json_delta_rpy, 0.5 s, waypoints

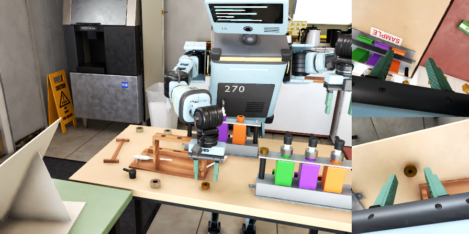R 678 -178 46, 0 0 -100, -15 -99 0, 51. L 560 250 251, 0 0 -100, 2 100 0, 62. Base. Camera 1571 -187 576, -94 -9 -34, -10 99 0

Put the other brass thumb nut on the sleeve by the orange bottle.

{"right": {"position": {"x": -0.1, "y": 0.5, "z": -30.9}, "rotation": {"roll": 0.0, "pitch": 0.4, "yaw": 0.3}}, "left": {"position": {"x": 0.1, "y": 0.2, "z": -0.1}, "rotation": {"roll": -0.4, "pitch": -0.2, "yaw": 0.0}}, "base": {"forward": -0.1, "left": -0.1, "turn_left": 0.0}}
